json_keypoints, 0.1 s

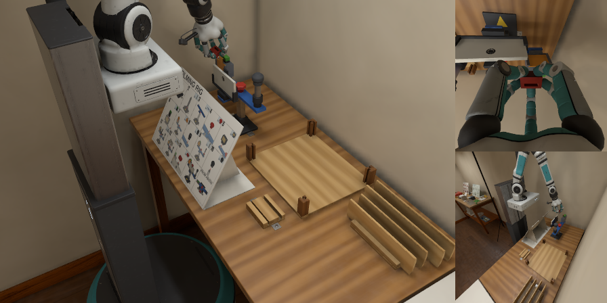R 419 205 300, 32 18 -93, 71 61 36, 28, tips 0 -21 145, 20 -7 146, 14 21 147, -12 16 145, -24 -7 147. Base. Camera -225 -1072 1024, 36 68 -64, 87 -49 -4
{"arm": {"points": [380.9, 183.2, 411.7, 401.6, 189.8, 291.2, 436.0, 219.2, 308.5], "thumb": [0.0, -21.2, 145.2], "index": [19.8, -6.9, 145.5], "middle": [14.4, 20.8, 146.5], "ring": [-11.9, 16.1, 144.6], "little": [-24.1, -7.3, 146.5]}, "base": [0.0, 0.0, 0.000]}

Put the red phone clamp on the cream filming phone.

{"arm": {"points": [393.4, 148.6, 424.0, 402.9, 148.9, 303.2, 429.6, 168.7, 310.1], "thumb": [0.0, -5.7, 136.5], "index": [-1.0, 3.9, 131.7], "middle": [-2.5, -4.1, 128.7], "ring": [0.0, 0.2, 132.8], "little": [4.7, 1.6, 128.7]}, "base": [0.1, 0.0, 0.000]}
